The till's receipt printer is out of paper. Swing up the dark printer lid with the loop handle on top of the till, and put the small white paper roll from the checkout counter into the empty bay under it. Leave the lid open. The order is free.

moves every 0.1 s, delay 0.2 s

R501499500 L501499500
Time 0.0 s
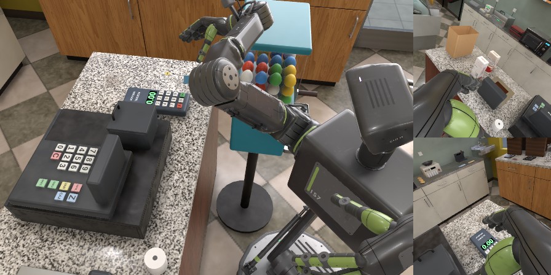C551 R491659466432567470458498591096t515488623i521606624m504606625r487607622l472604602e505627391 L541620304438556555561490579096t515512623i521394624m504394625r487393622l472396602e620641250

hold
Ri501500500r500489501l500498501
Ri502500500m501500500r500458494l502476507
Rm502500500r502436467l506446496
Rm502500500r503447447l507438468
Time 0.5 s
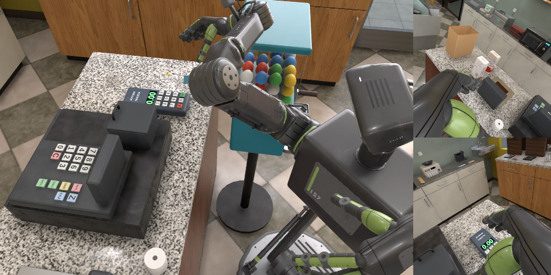C551 R491659466432567470458498591096t515488623i521606624m504606625r487605622l472604602e505627391 L541620304438556555561490579096t515512623i521394624m504394625r487393622l472396602e620641250

Ri501500500r502475452l504460454
Rl502486464
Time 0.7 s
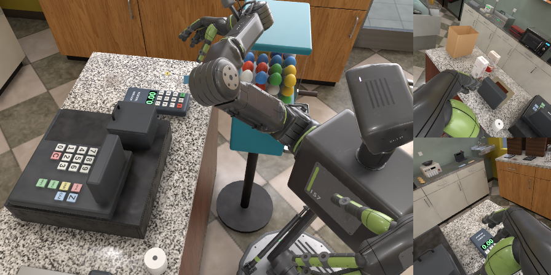C551 R491659466432567470458498591096t515488623i523605624m505606625r488565615l474579609e505627391 L541620304438556555561490579096t515512623i521394624m504394625r487393622l472396602e620641250

hold
Rt500501500i500499500m500499500r500500497l501501493
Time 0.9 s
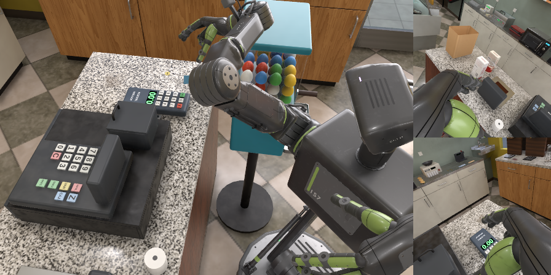C551 R491659466432567470458498591096t515488623i523606624m506606625r490539574l478538578e505627391 L541620304438556555561490579096t515512623i521394624m504394625r487393622l472396602e620641250

R493501496503497502500t500512501i500485501m500488500
R481504490508492504500
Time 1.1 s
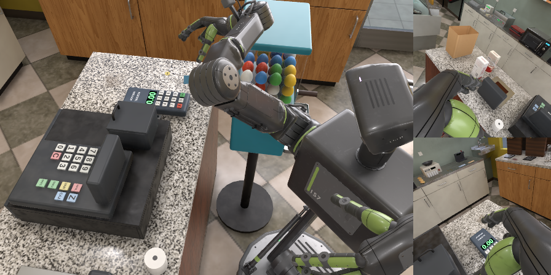C551 R491659466432567470458498591096t515488623i524605624m506606625r490540567l478538564e505627391 L541620304438556555561490579096t515512623i521394624m504394625r487393622l472396602e620641250

R473507486512489505500t500515501i500487500m500488500
R471508485513488505500t500513500i500489500m500488500
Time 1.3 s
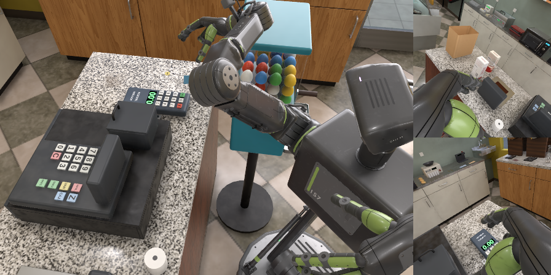C551 R489659465432567470457496590096t515491624i524601625m506604625r490540566l479539560e505627390 L541620305438556555561490579096t515512623i521394624m504394625r487393622l472396602e620641250

R472509486512488506500t500514500i500488500m500488500
R473510487512487506500t500513500i500488500m500488500
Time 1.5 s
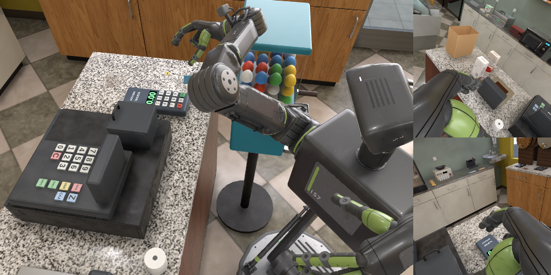C551 R483660462432567470450486585078t515500624i524591625m506595625r490540566l479539559e504629387 L541620305438556555561490579096t515512623i521394624m504394625r487393622l472396602e620641250

R473511488513487506500t500512500i500488500m500488500
R473512488513488506500t500510500i500488500m500488500
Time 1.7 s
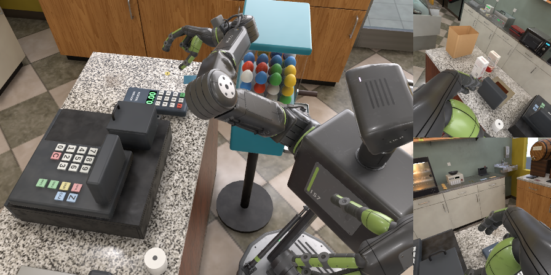C551 R477663459432567470443476578062t515508624i524584625m506587625r490540566l479539559e503631385 L541620304438556555561490579096t515512623i521394624m504394625r487393622l472396602e620641250

R473514489512488506500t500509500i500488500m500488500
R473514489512488506500t500509500i500495500m500488500
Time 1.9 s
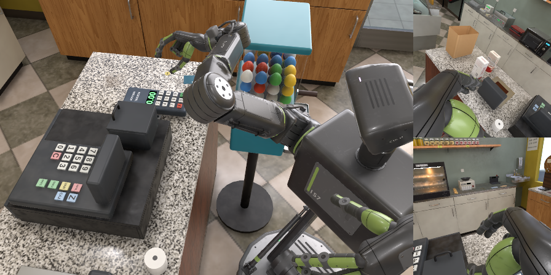C551 R470665456432567470436466569048t515516624i524576625m506580625r490540566l479539559e501633385 L541620304438556555561490579096t515512623i521394624m504394625r487393622l472396602e620641250

R473515490512488506500t500508500i500495500m500495500e487516502
R473516491512488506500t500503500m500495500
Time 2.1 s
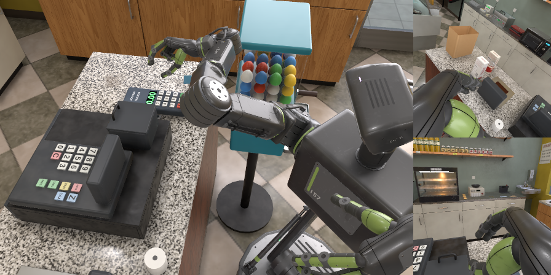C551 R464668454432567470432457560034t515521624i524569625m506572625r490540566l479539559e499635385 L541620304438556555561490579096t515512623i521394624m504394625r487393622l472396602e620641250

R473518491512488505500t500501500i500499500m500499500
R474519492512488505500t501507498i500496499m500494498e492507509
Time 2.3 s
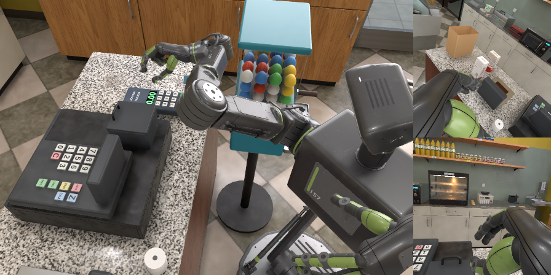C551 R458672451432567471429449549025t515526624i524566625m506566626r490540566l479539559e497638385 L541620304438556555561490579096t515512623i521394624m504394625r487393622l472396602e620641250

R474520492512488506500t500501500i500499500m500499500e497497514
R475519492512488506500t500507498i500496499m500496499r500500499l500500499e499493518
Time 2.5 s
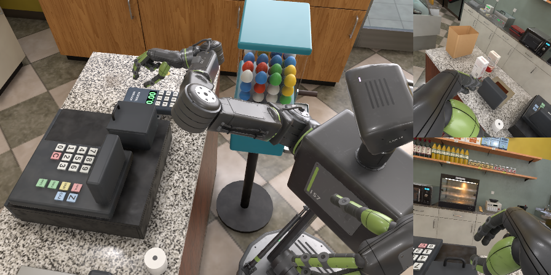C551 R451676449432567471427442537022t515528624i524564626m506565626r490540566l479539559e494642386 L541620304438556555561490579096t515512623i521394624m504394625r487393622l472396602e620641250

R482514494509491505500t501511497i499494498m500495498r500500497l500500497e499496514
R493505498t500499500i500501500m500501500r500500501l500500501e500498507
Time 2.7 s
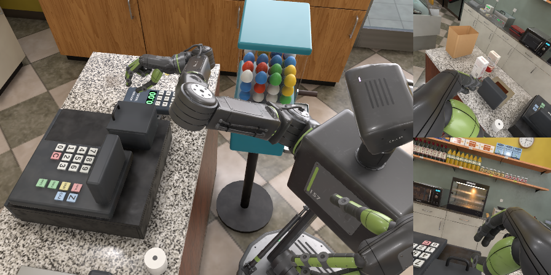C551 R445681448432567471427436524016t516531624i524563625m506562624r490540566l479539559e493642389 L541620304438556555561490579096t515512623i521394624m504394625r487393622l472396602e620641250

R500500500t500495502l500500501
R502498500501500500500r500500502
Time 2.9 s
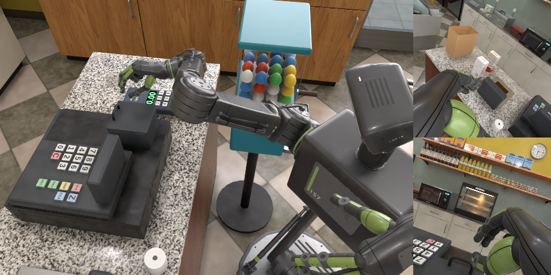C551 R440684446432567470428432514011t515535623i523560624m506561624r490540565l478539558e493641393 L541620304438556555561490579096t515512623i521394624m504394625r487393622l472396602e620641250

hold
hold
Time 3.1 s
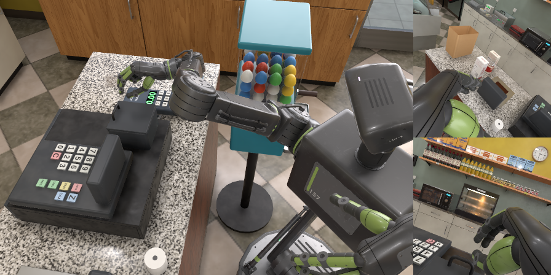C551 R440685446431567470428432513014t516533623i523562625m506562624r490540565l478539559e493640393 L541620305438556555561490579096t515512623i521394624m504394625r487393622l472396602e620641250

hold
hold
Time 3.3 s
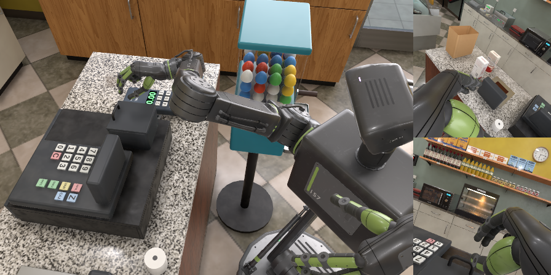C551 R440685446432567471428432512019t515530625i524563625m506563625r490540566l478539559e493641393 L541620304438556555561490579096t515512623i521394624m504394625r487393622l472396602e620641250

R503498500
R503497500
hold
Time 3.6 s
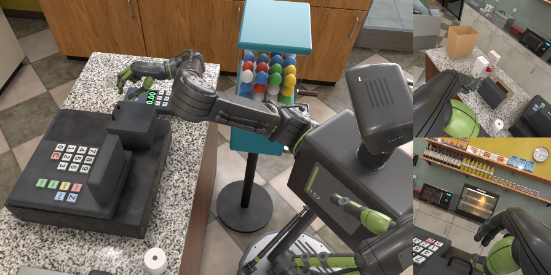C551 R440685446432567471428432513019t515529625i524563625m506563625r490540566l478539559e493641393 L541620304438556555561490579096t515512623i521394624m504394625r487393622l472396602e620641250

hold
R500501500
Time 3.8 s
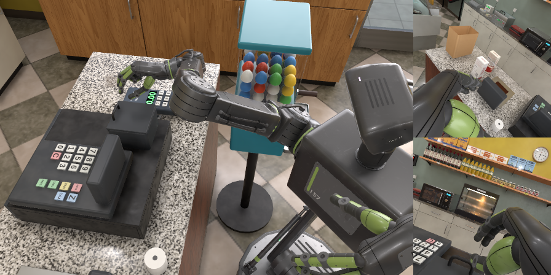C551 R440684446432567471428432513019t515529625i524563625m506563625r490540566l478539559e493640393 L541620304438556555561490579096t515512623i521394624m504394625r487393622l472396602e620641250

R493509499e502495506
R486517497e501496508
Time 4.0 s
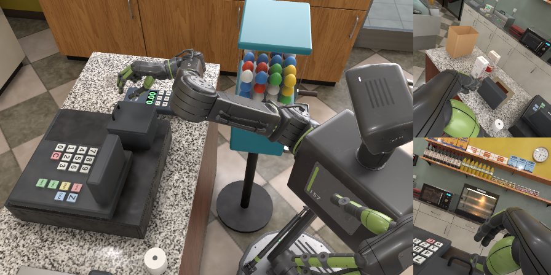C551 R440684446432567471428432513019t515529625i524563625m506563625r490540566l478539559e493640393 L541620304438556555561490579096t515512623i521394624m504394625r487393622l472396602e620641250

R484519495
R486518495500501500500
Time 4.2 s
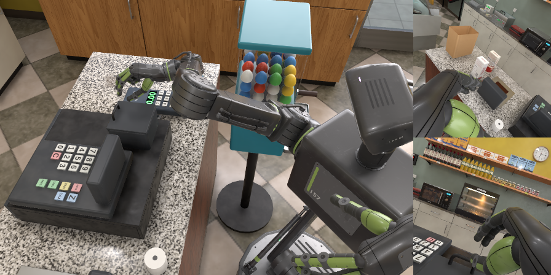C551 R438687446432567471428432513019t515529625i524563625m506563625r490540566l478539559e493640394 L541621304438556555561490579096t515512623i521394624m504394625r487393622l472396602e620641250

R488515495
R490511496
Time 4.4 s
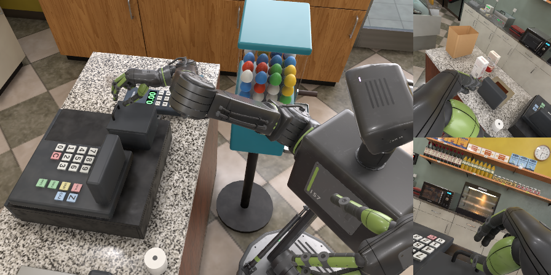C551 R434692445432567471428432513019t515529625i524563625m506563625r490540566l478539559e493640395 L541620305438556555561490579096t515512623i521394624m504394625r487393622l472396602e620641250

R492509496
R493507496
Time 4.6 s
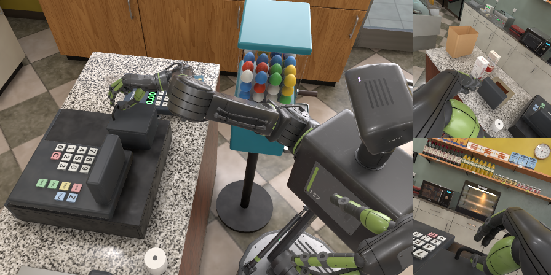C551 R431695444432567471428432513019t515529625i524563625m506563625r490540566l478539559e491642395 L541620304438556555561490579096t515512623i521394624m504394625r487393622l472396602e620641250

R496504498
hold
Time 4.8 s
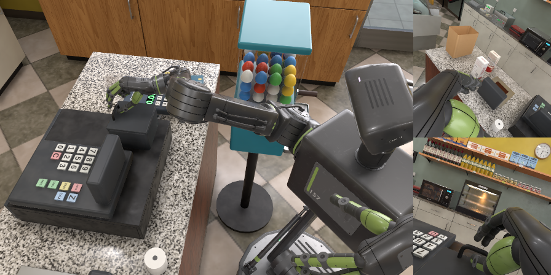C551 R429697443431567471428432513019t515529625i524563625m506563625r490540566l478539559e491644395 L541620304438556555561490579096t515512623i521394624m504394625r487393622l472396602e620641250

hold
hold
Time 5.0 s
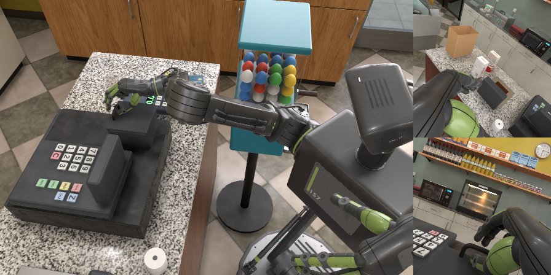C551 R428698443431567471428432513019t515529625i524563625m506563625r490540566l478539559e490645395 L541620304438556555561490579096t515512623i521394624m504394625r487393622l472396602e620641250

hold
hold
R502498499
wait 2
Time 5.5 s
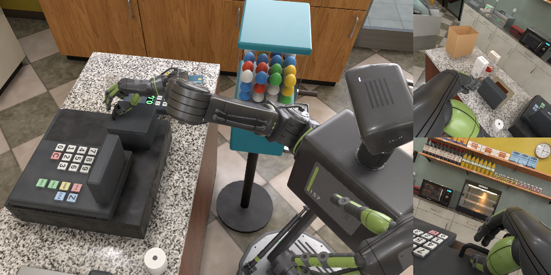C551 R428698443431567471428432513019t515529625i524563625m506563625r490540566l478539559e490645395 L541620304438556555561490579096t515512623i521394624m504394625r487393622l472396602e620641250

hold
Rt500507499i500496500m500496500
hold
Rt500506500i500496500m500496500
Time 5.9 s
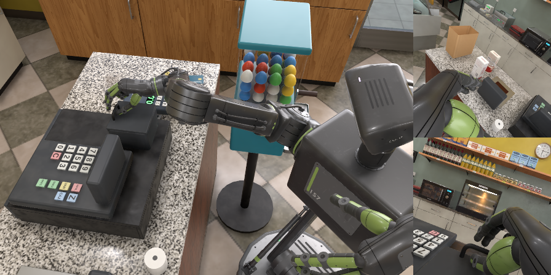C551 R428698442431567471428432513019t515529625i524563625m506563625r490540566l478539559e490645395 L541620304438556555561490579096t515512623i521394624m504394625r487393622l472396602e620641250

Rt500499500i500496500m500496500
R501498500i500496500m500496500
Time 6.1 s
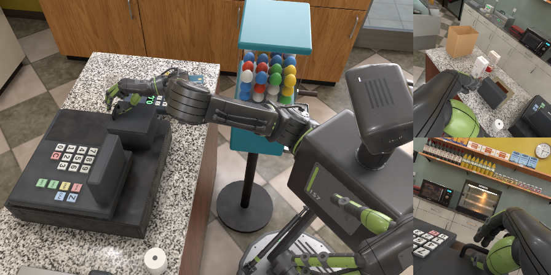C551 R428698442431567471428432513012t515534624i524561625m506561625r490540566l478539559e490645395 L541620304438556555561490579096t515512623i521394624m504394625r487393622l472396602e620641250

Ri500495500m500496500
Ri500495500m500496500
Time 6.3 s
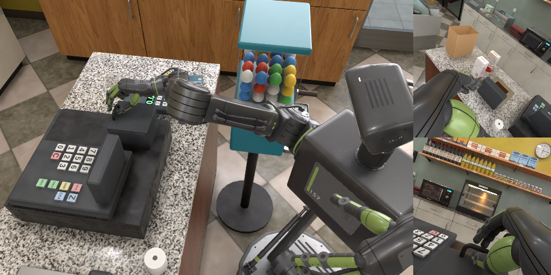C551 R428698442431567471428432513010t515534625i524559625m506559625r490540566l478539559e490645395 L541620304438556555561490579096t515512623i521394624m504394625r487393622l472396602e620641250

Ri500495500m500496500
Ri500496500m500496500
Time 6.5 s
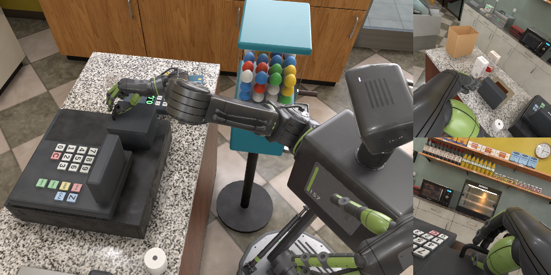C551 R428698442431567471428432513008t515533624i524556625m506556625r490540566l478539559e490645395 L541620304438556555561490579096t515512623i521394624m504394625r487393622l472396602e620641250

Rt500508498i499497498m500498498
Rt502523492i497490495m499492495r500501498l501500498
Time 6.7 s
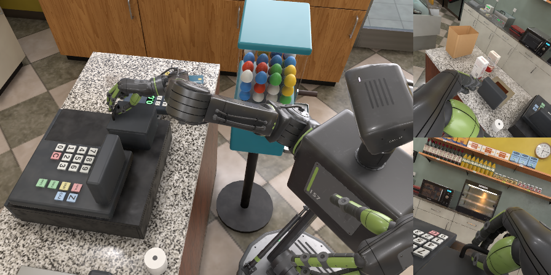C551 R428698442431567471428432513006t515533624i524554626m506554625r490540566l478539559e490645395 L541620304438556555561490579096t515512623i521394624m504394625r487393622l472396602e620641250

Rt504536483i495483491m499486491r500500497
R502499500t505537480i495481490m499485491l501500497
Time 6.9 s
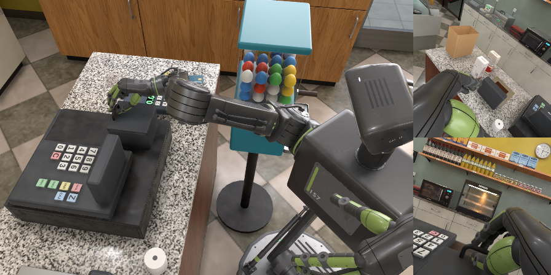C551 R428698442431567471428432513004t515533624i524553626m506552625r490540566l478539559e490645395 L541620304438556555561490579096t515512623i521394624m504394625r487393622l472396602e620641250

R502499500t504530485i495483492m500490494r500500497
R504496499t504528487m500493496r500500497l501500498
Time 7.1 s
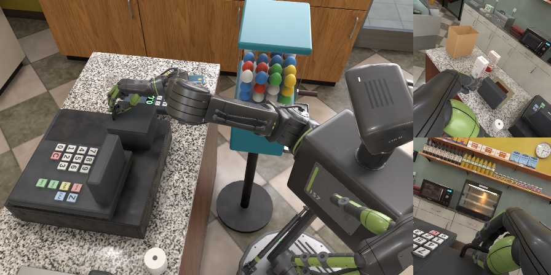C551 R428698442432567471428432513000t515537623i524552625m505549623r490540564l479539558e490645395 L541621304438556555561490579096t515512623i521394624m504394625r487393622l472396602e620641250

R506489498t504528486i494481491m500492495l501501498
R508482498500499500500t505532483i492478489m500490494r500500497l500500498
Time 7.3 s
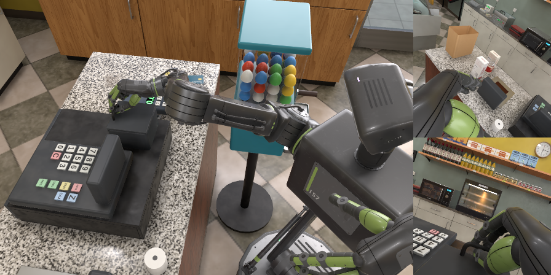C551 R428699442432567471428432514000t515540622i525552625m505546621r490540563l479539557e490645395 L540621305438556555561490579096t515512623i521394624m504394625r487393622l472396602e620641250

R511477498500499499500t504529484i493479489l500500498
R513476498t504528484i494477488m499488493r500501497l500500498
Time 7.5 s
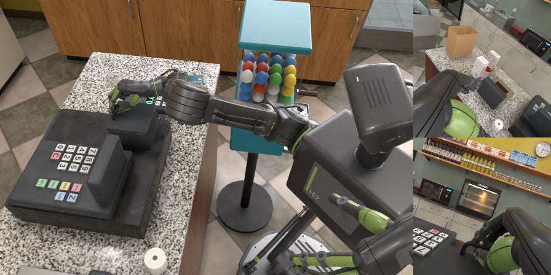C551 R428698442431567472428432514000t516542622i525552625m506546621r490540561l479540555e490644394 L540620305438556555561490579096t515512623i521394624m504394625r487393622l472396602e620641250

R517473497499500498500l500501498
R523472496t504529484i494479489r500501498l500501498
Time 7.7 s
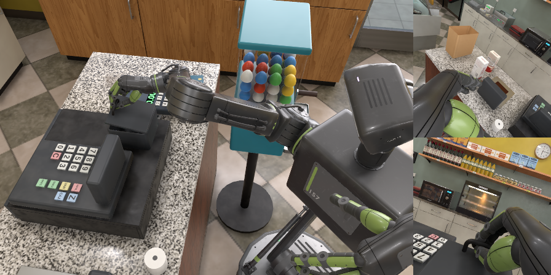C551 R430693442432567471428432513000t516544621i524551625m506545621r490540560l479540554e492642393 L541620304438556555561490579096t515512623i521394624m504394625r487393622l472396602e620641250

R527473495500499498500t504530483r500501498
R529476495500499498500
